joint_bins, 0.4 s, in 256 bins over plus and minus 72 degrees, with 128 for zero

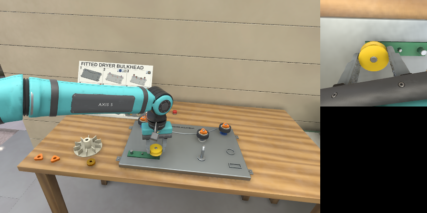R joints 32 -2 108 0 74 -67, 545 -297 60, 0 0 -100, -58 82 0, 50. Camera 29 -547 595, 78 36 -50, 44 -90 4

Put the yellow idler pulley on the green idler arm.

128 128 129 128 127 128 93
